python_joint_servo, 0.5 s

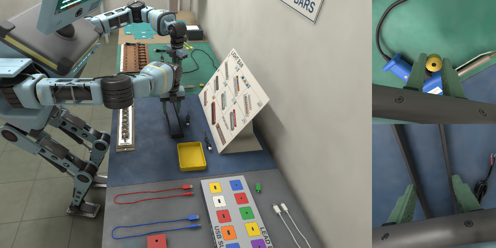R joints 129 3 -105 73 -80 78 -40, 552 30 30, 0 0 -100, 95 32 0, 54. L joints 135 57 -101 99 -84 87 97, 533 332 91, 0 0 -100, 82 -57 0, 23. Torso joints 303. Base. Camera 692 -895 770, -6 75 -66, 99 11 4
right.servo_j([2.253, 0.045, -1.836, 1.271, -1.403, 1.355, -0.703])
right.gripper.move(0.054)
left.servo_j([2.354, 0.992, -1.766, 1.736, -1.472, 1.524, 1.693])
left.gripper.move(0.023)
torso.move(0.303)
base.move(0.000, 0.000, 0.000)

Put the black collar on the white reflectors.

right.servo_j([2.370, 0.099, -1.796, 1.388, -1.327, 1.416, -0.645])
right.gripper.move(0.048)
left.servo_j([2.353, 0.992, -1.766, 1.737, -1.472, 1.523, 1.694])
left.gripper.move(0.017)
